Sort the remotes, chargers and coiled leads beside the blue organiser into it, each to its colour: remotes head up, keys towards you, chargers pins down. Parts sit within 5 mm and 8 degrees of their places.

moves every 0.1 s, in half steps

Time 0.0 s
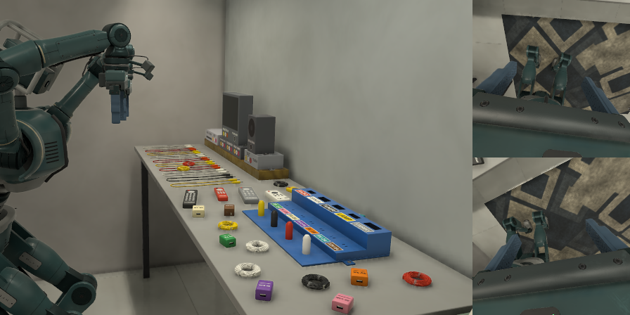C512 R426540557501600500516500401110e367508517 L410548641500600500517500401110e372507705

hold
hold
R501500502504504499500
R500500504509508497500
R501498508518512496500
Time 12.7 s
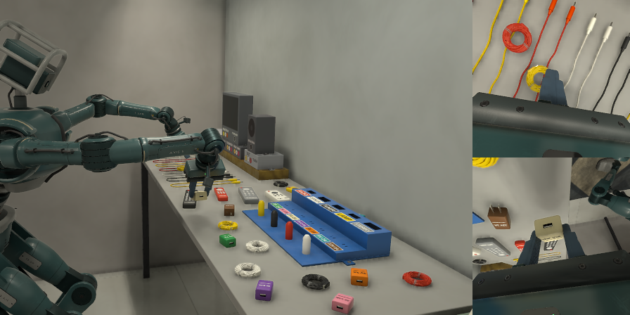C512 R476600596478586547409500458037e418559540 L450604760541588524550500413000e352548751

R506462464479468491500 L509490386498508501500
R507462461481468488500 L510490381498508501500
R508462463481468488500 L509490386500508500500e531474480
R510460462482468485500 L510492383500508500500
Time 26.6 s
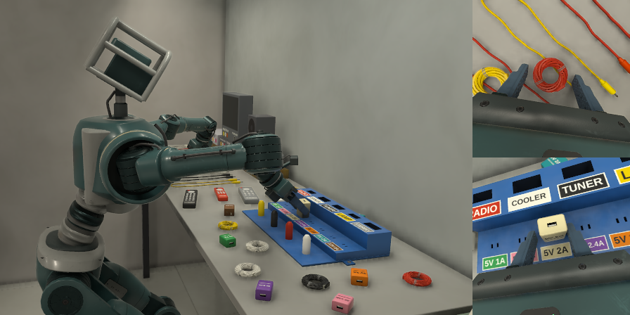C512 R556607588567570524533500406050e520550502 L452616788464588531565500576075e436563705

L500500500500500500460
L500500500500500500460
L500500500500500500460
L500500500500500500460
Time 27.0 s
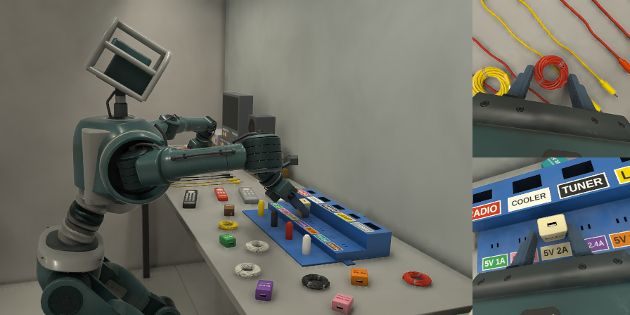C512 R556607588567570524533500406050e520550502 L452616788464588531565500576057e436563705

L500500500500502500490
L500500500500500500490
R493494498 L499492498500502500490
R482482492 L502476495500504500500
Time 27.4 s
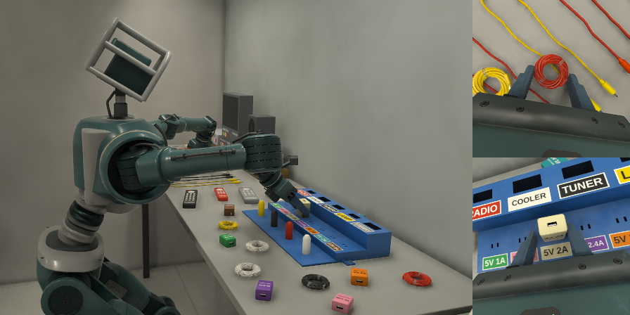C512 R555607588567570524533500406050e520549502 L452616788464588531566500575056e434562705

R476470487499504503500 L505468483500508500500
R479464484496510508500e493470498 L513472465500514500500
R483466483496516512500 L517478453500520500500e416480516
R487466475497520514500 L524480438500524500500e421490510
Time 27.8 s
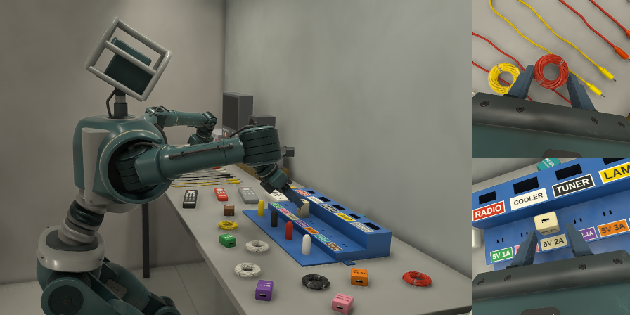C512 R551600585566573518527500404050e518545501 L454610782468588534573500569056e421556708

R491468463496524518500 L531480422500530500500
R497468452497528520500 L535480410500534500500
R501472444498530522500 L537484403498538501500
R502478442498530524500 L539486398498540501500
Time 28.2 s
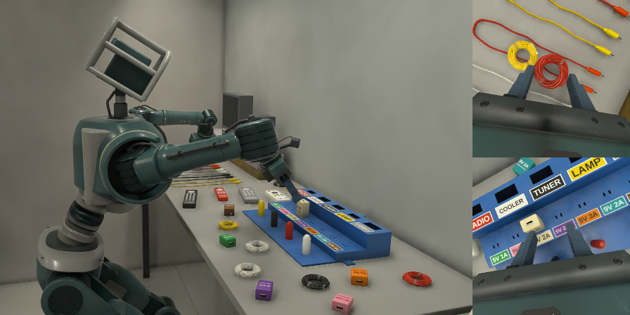C512 R550594576557582505508500400050e516541498 L461606764477588542587499550056e406556709

R503480439498532524500 L540488396498540501500
R503484439500532523500e486492473 L540488396498538501500
R505486438502530523500 L537492399498538501500
R505488438504530522500 L539492398498540501500
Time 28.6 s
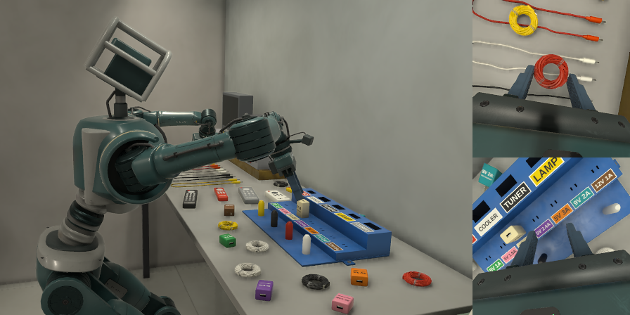C512 R551590563541591494486500401050e513540492 L469603743489588546597499524056e401558709

R506490440506530521500 L539492398499540503500
R508492440506532523500 L539492398499540503500e513486500
R508494440506532523500 L538492396498538501500e517482500
R508494442508530521500 L539492398498538501500e523480500
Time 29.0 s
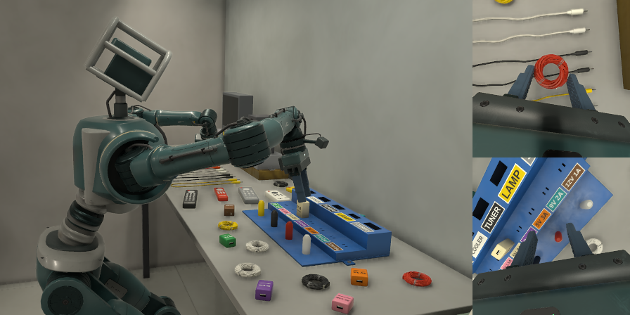C512 R552589550524597490464500407050e510542485 L478601722502588548600500496056e403556709

R509496443509530520500 L539494398498538501500
R509498443511532519500 L539494398498540501500
R510498445511530519500 L537494399500540500500
R510498445513530519500 L537494399500538500500
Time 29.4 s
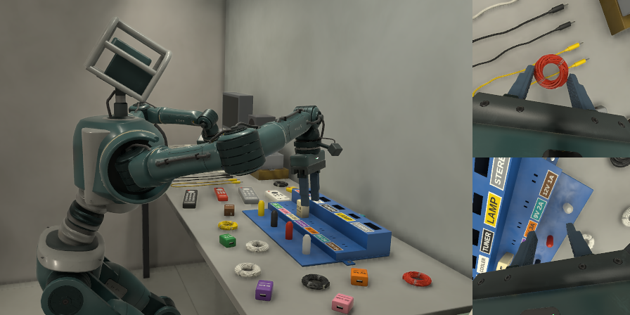C512 R554588538508600494444500417050e507545479 L486600701515588545595500468056e410552708

R512498445515532518500 L539494398500538500500e554468491
R512500446515530518500 L538496401498538501500e553468489
R513500448516530515500 L536496401498538501500e556470486
R513502448516530515500 L537496399498538501500e563470481
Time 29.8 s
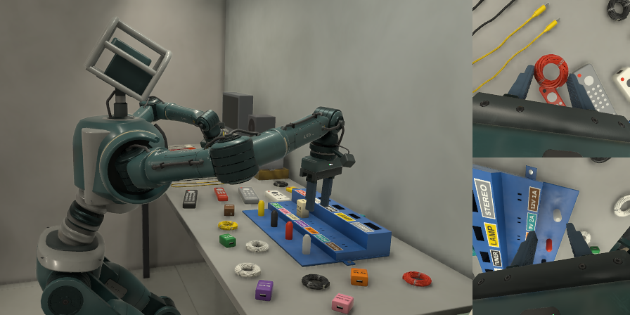C512 R557588527495600506427500432050e504548474 L494599680527588539582500443056e422545706

R515502448518532515500 L537494399500540500500e566470476
R515504450517530513500 L537494399500540500500
R515504450519530512500 L537496399500538500500
R518506451519530512500 L538496401500538500500
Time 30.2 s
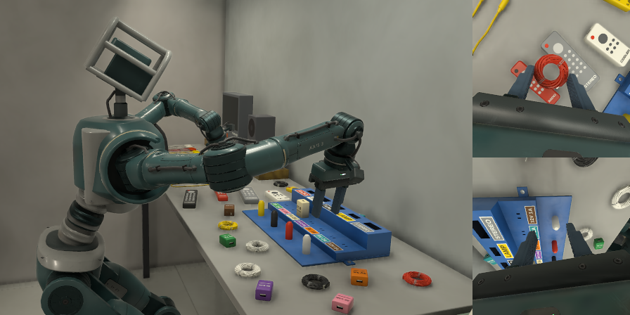C512 R560589516488597521414500450050e501551470 L502597658536588530563501422056e436539700

R520506450521532509500 L539496398498538501500
R519508453522532507500 L537498399498538501500e563482458
R521510452522532507500e486510484 L537496399499540498500e560482454
R521512452522530507500 L538496401499540498500e559488453
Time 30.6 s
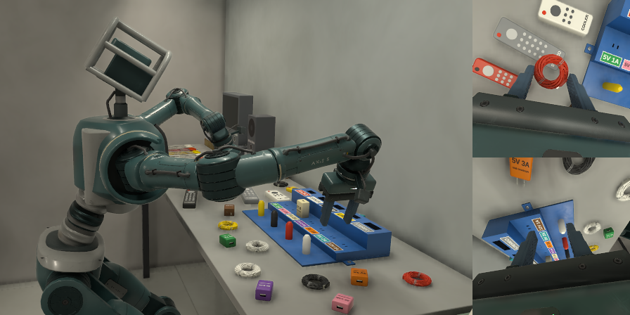C512 R564590506488592539404500471050e498554466 L510597637543588519539501408056e450536691

R523514453521530505500 L538498401498538501500e559494451
R523518453522532502500 L537500397498538501500e557498447
R526522454522532502500 L537498397500538500500e556500443
R523526459523530500500 L537498399499538498500e551502443
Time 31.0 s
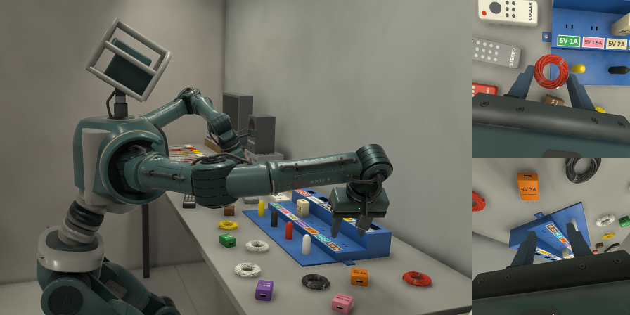C512 R569594496496584555400500493050e496557464 L518596616546589506512501401056e463535680

R525534465523530500500 L539500398499540498500
R522538473521530499500 L539500398500540500500
R518542485518528498500 L537500399500540500500
R511536494516522496500 L537502397497538499500
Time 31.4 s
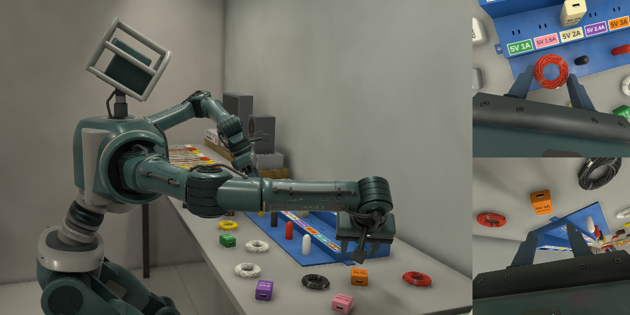C512 R573602491510574566401500514050e493562461 L527596594546589493484501401056e473537667

R506518498 L537504397497538499500
L538504396500540500500
L537504399500538500500
L535508400499538498500
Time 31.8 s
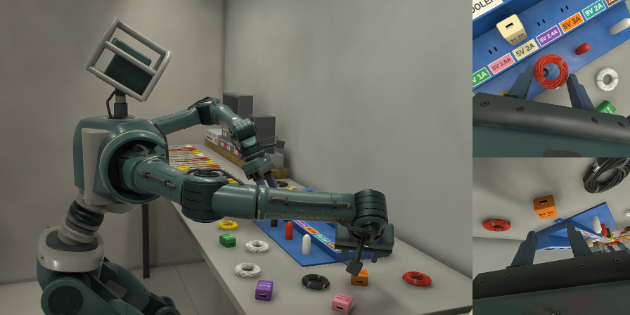C512 R574604490514572569402501519050e491563460 L534598573542589481457501410056e481542652

L535510404497536499500
L530514419500532500500
L524518438500526500500
L515518458499518498500
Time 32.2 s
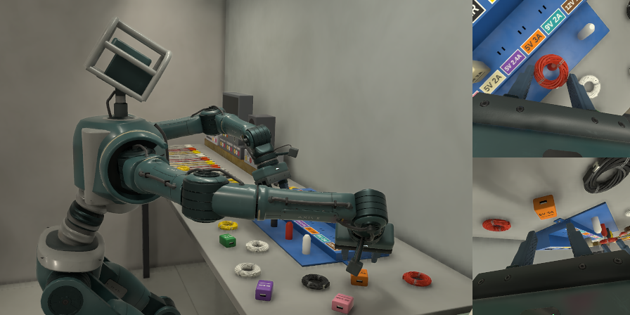C512 R574604490514572568402501519050e491563460 L541600555536589471437500422056e485549637

L508512482
hold
hold
hold
L500508504500500500507
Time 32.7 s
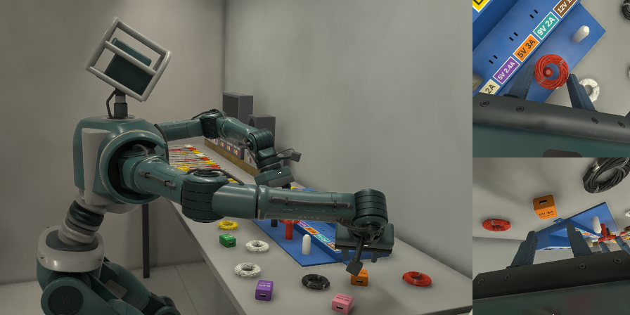C512 R574604490513572568402501519050e491563460 L542602553536588470435501424056e486550635

L500520506
L500534506
L501540504
L501540502
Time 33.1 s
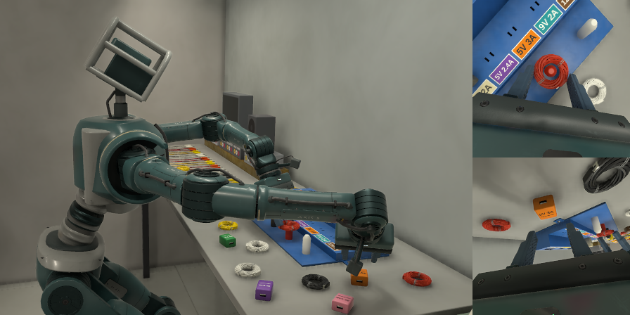C512 R574604490513572568402501519050e491563460 L542608554536588470435501424057e486553636

L500538500
L500528500
L499518498
L500508500
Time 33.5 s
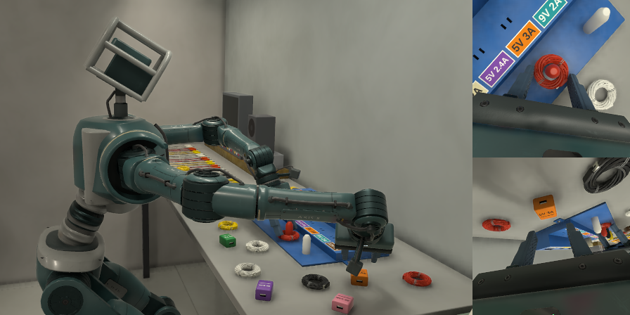C512 R574604490513572568402501519050e491563460 L542614554536588470435500424057e487556636

hold
hold
hold
R504528505 L500500500500500500514
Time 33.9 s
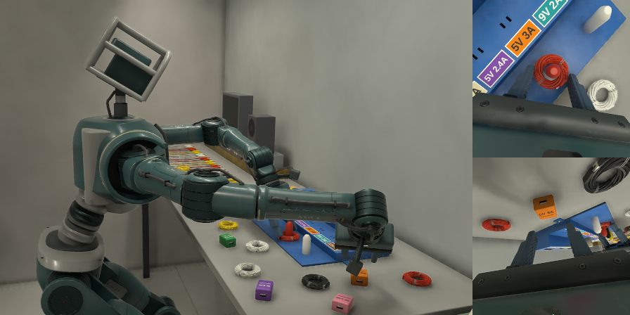C512 R574604490514572569402501519050e491563460 L542615554536588470435501424057e487557636

R510552509
R509556512499500503500
R505540513
R502526512
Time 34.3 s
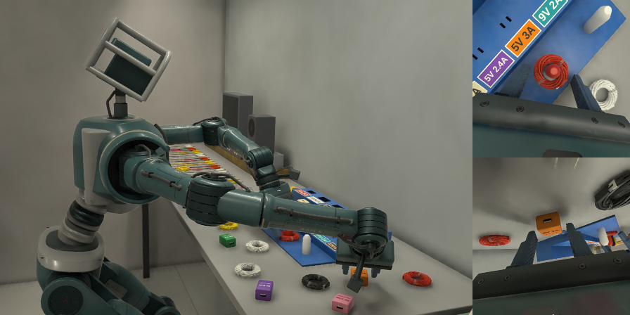C512 R575615493512572568402500518050e494565462 L542615554536588470435501424071e487557636

R503520508
hold
hold
hold
hold
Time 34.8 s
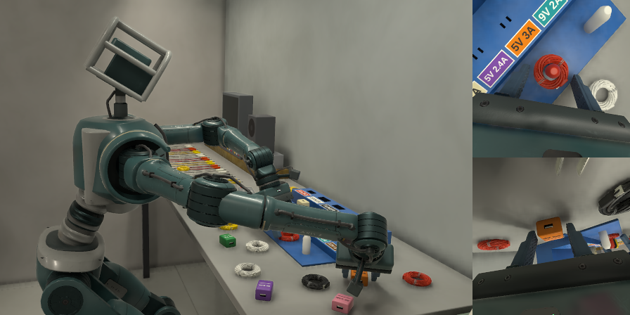C512 R576616494513572568402500519050e494566462 L542615554536588470435501424071e487557636

hold
R500500500500500500460
R500500500500500500460
R500500500500500500460
R500500500500500500460
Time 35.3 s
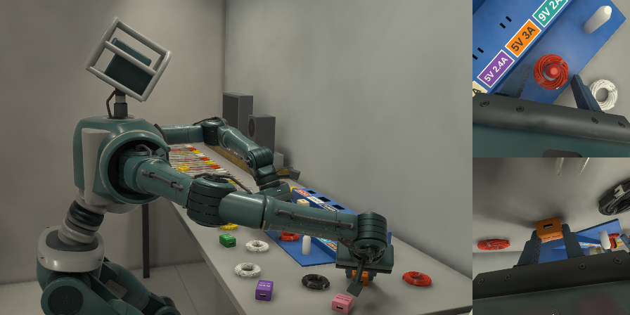C512 R576616494513572568402500519035e494566462 L542615554536588470435501424071e487557636

hold
hold
R498492501500498500500 L500490500
R498478501496494500500 L499472498
R496466501489486500500 L498458505503492503500
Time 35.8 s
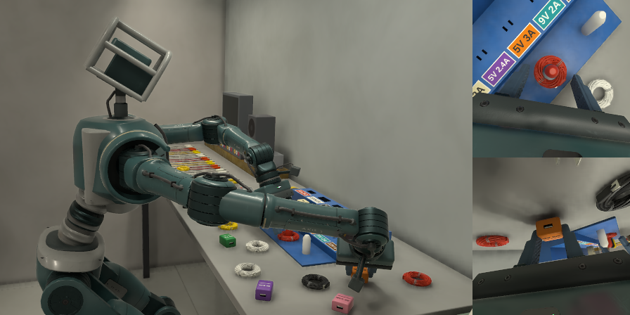C512 R575614494511573567401500516035e494565462 L542611554536588470435501424071e486555636

R493462505484478502500 L498454518505480509500
R490462508479472501500 L497458533509470512500
R487464511475468503500e526470524 L500466545509466514500
R487466516475468501500 L499474554509464514500
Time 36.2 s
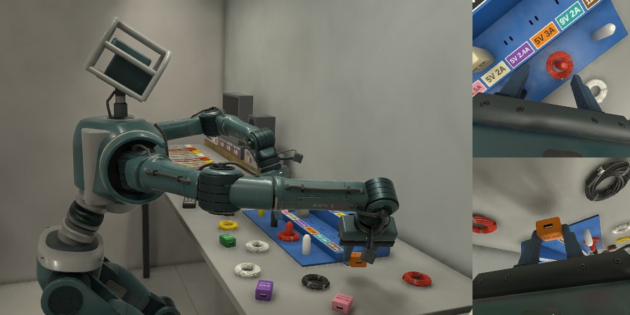C512 R573606495497583556400500495035e499561466 L541603561533593482452500412071e485549636

R488470519476468498500 L500480558507464514500
R485474523477468496500 L498484558506464515500
R486476525477468496500 L500486558506464517500
R484478527476468494500 L498488558504464518500
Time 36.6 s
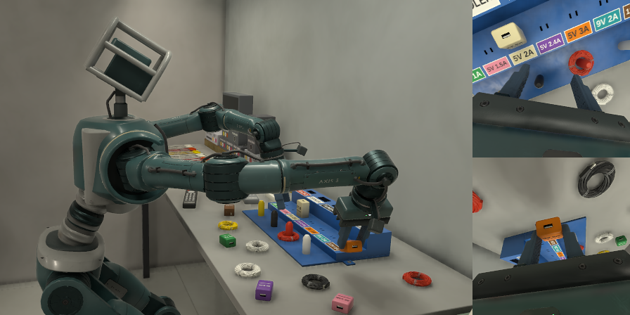C512 R570600500489592539404500473035e501556469 L541599573525597494477500403071e484545638

R484480527476468494500 L498490558504464516500
R485482529478468493500 L500492558504464516500
R486484531479468491500 L499492556502464516500e497492514
R486486531479468489500 L499492556500464517500e495492517
